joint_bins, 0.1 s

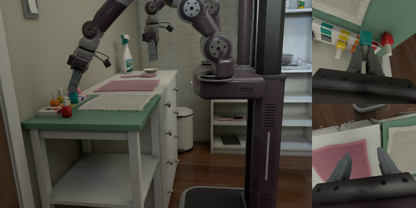R joints -16 7 -6 129 0 50 16, 338 -109 962, 0 0 -100, 0 100 0, 60. L joints 6 33 5 95 -9 22 15, 585 257 894, 42 10 -90, -24 97 0, 15. Torso joints 596. Base. Camera 106 1227 1086, 16 -95 -25, -99 -16 -4

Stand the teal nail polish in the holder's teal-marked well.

128 128 128 128 128 128 128 163 122 132 126 122 132 132 121 23 128 128 128 128
